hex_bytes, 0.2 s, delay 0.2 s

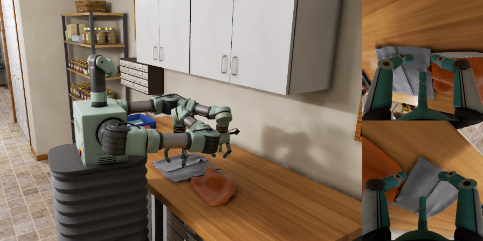R -10 655 1564, -4 100 5, -55 -7 83, 75, tips 0 -45 147, 39 23 146, -40 23 147. L 205 654 1657, -1 95 30, 78 19 -60, 44, tips 0 30 146, 26 -15 147, -26 -15 146. Base. Camera 765, 0 28 96, 100 -1 0

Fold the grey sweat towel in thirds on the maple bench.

8037CD7FC7F48028007948008008008008008008008008007F08307F380D804802B008008008008008008008008008008037F27FC
